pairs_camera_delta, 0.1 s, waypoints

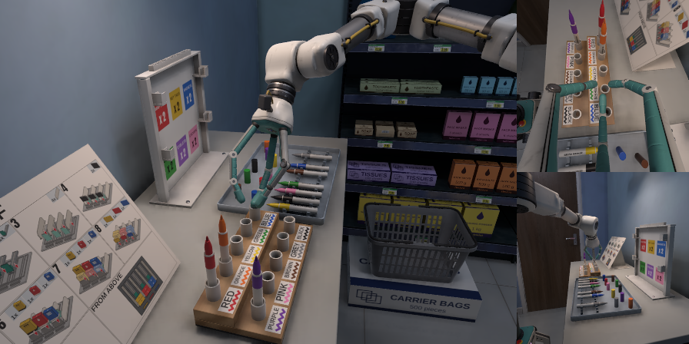R -12 54 707, -26 95 -15, -69 -7 72, 25, tips 0 -19 200, 16 10 199, -16 9 199. Base. Camera 487, -3 -89 -46

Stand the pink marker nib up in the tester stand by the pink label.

position x=+18 y=-10 z=+31 rotation rx=+6.1 ry=+11.2 rz=-3.4 grip=-1 thumb thumb_x=+0 thumb_y=+0 thumb_z=+0 index index_x=+0 index_y=-1 index_z=+0 middle middle_x=+0 middle_y=+0 middle_z=+0 | base forward=+0 left=+0 turn_left=+0.0
